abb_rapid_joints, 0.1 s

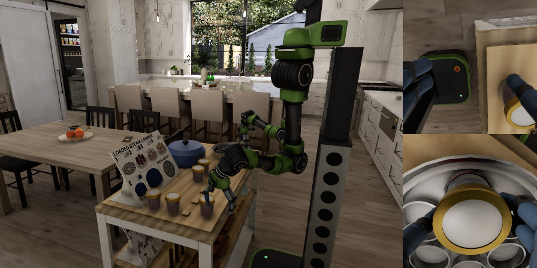R joints 35 -3 107 -13 -69 -160, 412 -477 886, -4 4 -100, -58 81 5, 57, tips 0 -37 145, 12 37 147, -12 37 147. L joints 57 -15 127 35 -94 121, 293 437 940, -2 1 -100, 98 -18 -2, 83, tips 0 51 146, 12 -50 146, -12 -49 146. Torso joints 702. Base. Camera 16 1293 1516, 36 -88 -29, -92 -38 0
T_ROB_R: MoveAbsJ [34.7,-2.7,106.6,-12.8,-68.9,-159.9], vmax, fine, tool0;
T_ROB_R: g_MoveTo 57.3;
T_ROB_R: Set_thumb [0.0,-37.1,144.6];
T_ROB_R: Set_index [11.5,37.4,146.6];
T_ROB_R: Set_middle [-11.5,37.3,146.7];
T_ROB_L: MoveAbsJ [57.2,-15.0,126.9,35.4,-93.8,120.8], vmax, fine, tool0;
T_ROB_L: g_MoveTo 83.4;
T_ROB_L: Set_thumb [0.0,50.8,145.6];
T_ROB_L: Set_index [11.5,-50.1,146.5];
T_ROB_L: Set_middle [-11.5,-49.5,146.3];
Set_torso [702.2];
Set_base [0.0,0.0,0.0];

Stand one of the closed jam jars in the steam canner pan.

T_ROB_R: MoveAbsJ [34.6,-2.9,105.6,-13.0,-67.5,-159.5], vmax, fine, tool0;
T_ROB_R: g_MoveTo 42.6;
T_ROB_R: Set_thumb [0.0,-6.5,136.0];
T_ROB_R: Set_index [11.5,12.5,140.7];
T_ROB_R: Set_middle [-11.5,12.4,140.7];
T_ROB_L: g_MoveTo 84.1;
T_ROB_L: Set_thumb [0.0,50.7,145.7];
T_ROB_L: Set_index [11.5,-50.4,146.3];
T_ROB_L: Set_middle [-11.5,-49.7,146.2];
Set_base [0.1,-0.1,0.0];
